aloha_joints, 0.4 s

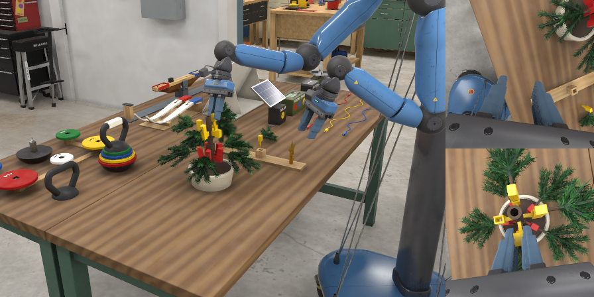R joints -18 42 63 18 -87 141, 680 48 240, 18 38 -91, 86 -51 -4, 13. L joints -10 -15 140 0 -102 -138, 381 162 223, 37 -7 -93, 49 -84 25, 40. Torso joints 778. Base. Camera 663 1576 763, -1 -92 -39, -100 1 -1
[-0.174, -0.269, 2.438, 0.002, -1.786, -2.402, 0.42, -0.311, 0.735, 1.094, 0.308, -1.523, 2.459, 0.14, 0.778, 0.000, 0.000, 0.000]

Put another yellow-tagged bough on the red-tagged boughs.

[-0.174, -0.269, 2.437, 0.002, -1.786, -2.402, 0.42, -0.311, 0.727, 1.079, 0.308, -1.500, 2.452, 0.00, 0.778, 0.000, 0.000, 0.000]
